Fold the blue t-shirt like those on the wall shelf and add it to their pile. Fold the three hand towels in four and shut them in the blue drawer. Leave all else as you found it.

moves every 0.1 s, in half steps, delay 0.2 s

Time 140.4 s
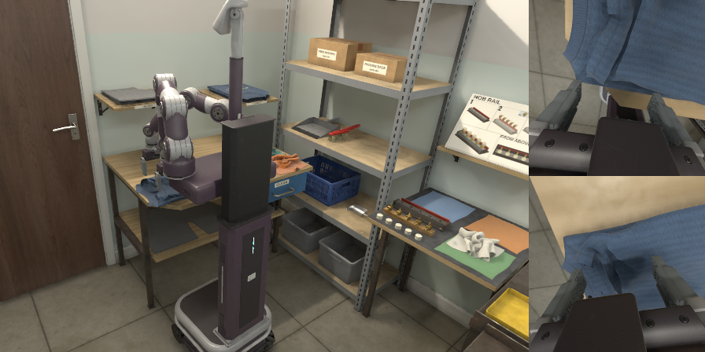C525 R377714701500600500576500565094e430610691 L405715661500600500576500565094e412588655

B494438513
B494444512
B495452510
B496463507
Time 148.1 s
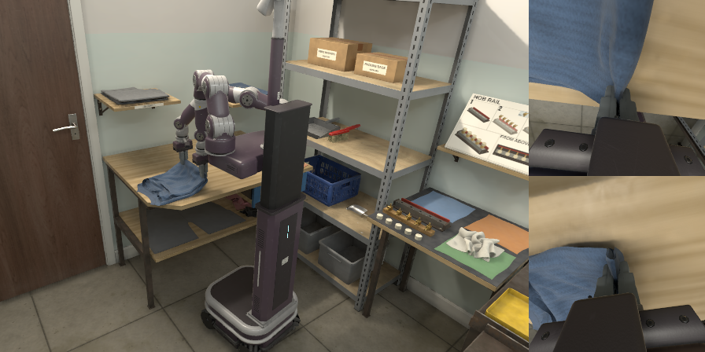C525 R404711731503600501579497562010e452605717 L436712691503600502579496562008e440584680

R503458500e500460500 L503458500e500460503
R503454500e500458500 L503454500e499458502
R503456500e500460500 L503458500e499460502
R503460500e500464500 L501462498e499462502
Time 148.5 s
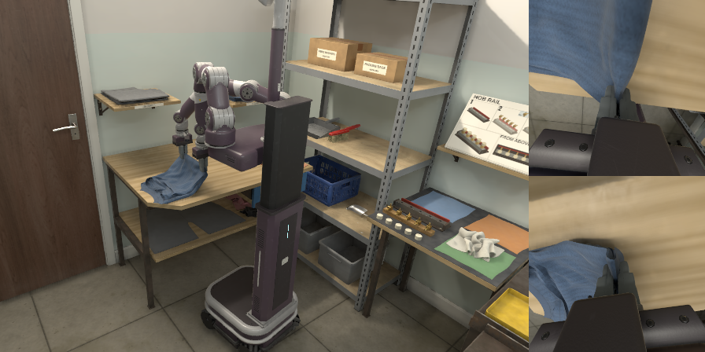C525 R404702731503600501579497562010e452597717 L436703692503600502579496562008e440575680

R503464500e500468500 L501466498e499466502
R500466500e500470500 L503468500e500468503
R501466498e500470500 L503466500e500468503
R503464500e500466500 L503464500e500466503
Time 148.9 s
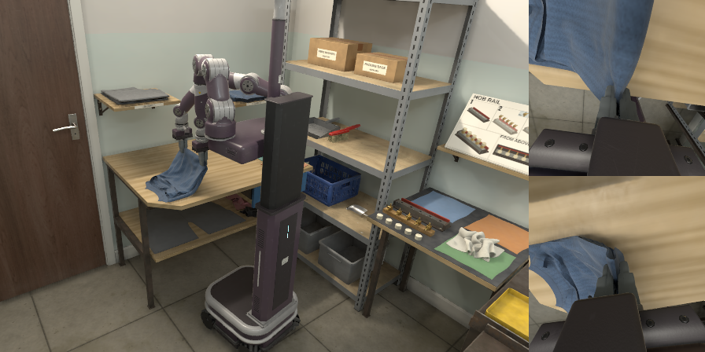C525 R404694731503600501579497562010e452589717 L436696691503600502579496562008e440568680

R503460500e500464500 L502460497e499462502
R503462500e500466500 L504462498e499464502
R503464500e500468500 L503466500e499468502
R503466500e500470500 L503468500e499470504
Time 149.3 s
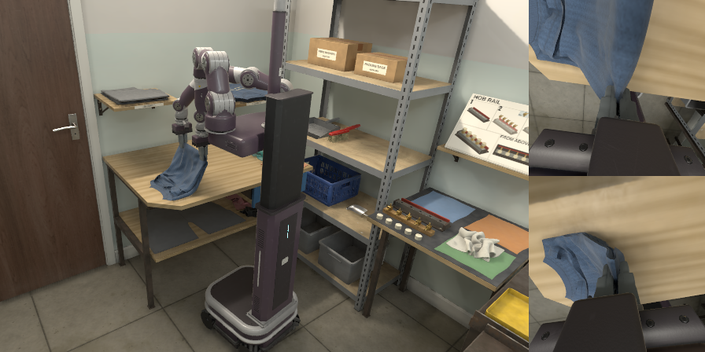C525 R404687731503600501579497562010e452582717 L436688691503600502579496562008e441560680

R500466500e500470500 L501468498e499470502
R501466498e500470500 L501466498e499468502
R503466500e500470500 L503466500e499468502
R503468500e500470500 L504468498e500470503
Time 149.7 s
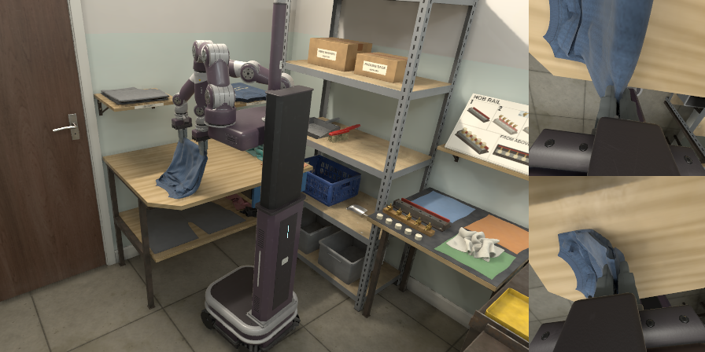C525 R404680731503600501579497562010e452575717 L436681691503600502579496562008e440554680

R503468500e499470502 L504470498e500472503
R503474500e497476500 L503476500e498476503
R503484500e497484500 L503484500e499484504
Re499494502 L501492498e500494503
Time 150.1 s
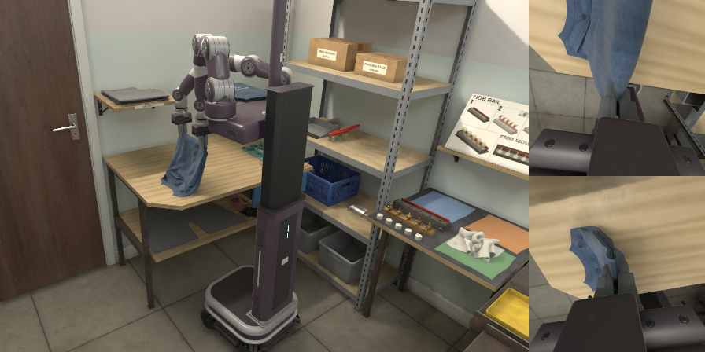C525 R404674731503600501579497562010e452569717 L437675691503600502579496562008e440548680

Le500498500
hold
hold
hold
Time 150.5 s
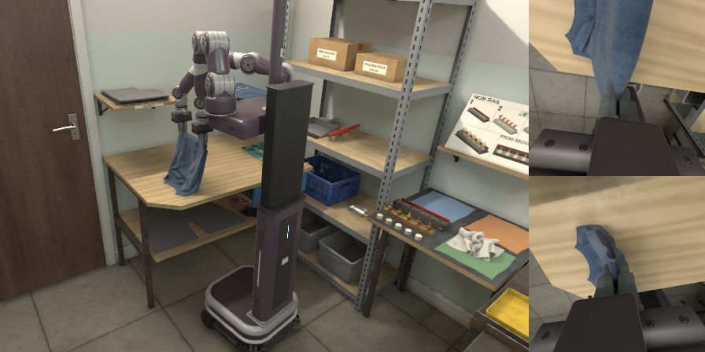C525 R404673731503600501579497562010e452568718 L436674691503600502579496562008e440547680

hold
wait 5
Le504500498
Le502500497
Re500500500 Le509504484
